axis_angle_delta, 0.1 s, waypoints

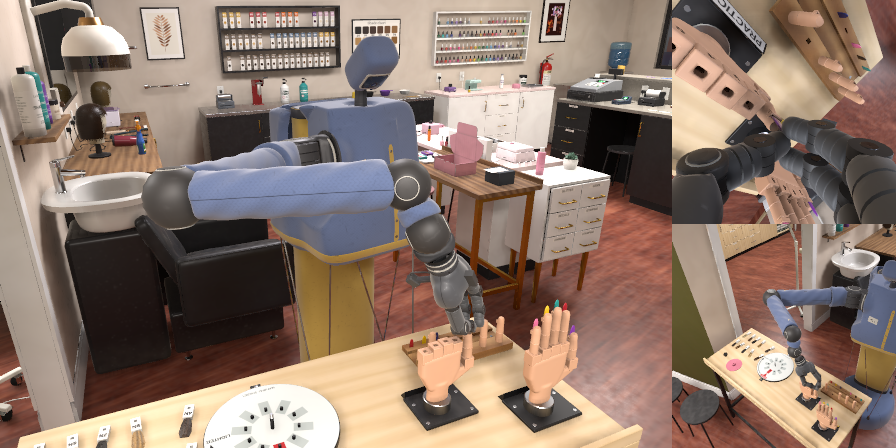R 729 -169 202, -2 49 -87, -55 72 41, 0, tips 0 -6 176, 15 7 177, -15 6 177. Base. Camera 1356 -832 767, -81 46 -36, 50 87 -2

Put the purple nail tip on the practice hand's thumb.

position: 0.2 0.2 -0.2; rotation: -0.20 0.30 0.93 7.0; thumb: 0.0 0.7 -0.3; index: 0.0 -0.6 -0.3; middle: 0.0 -0.4 -0.3
base: 0.0 0.0 0.0
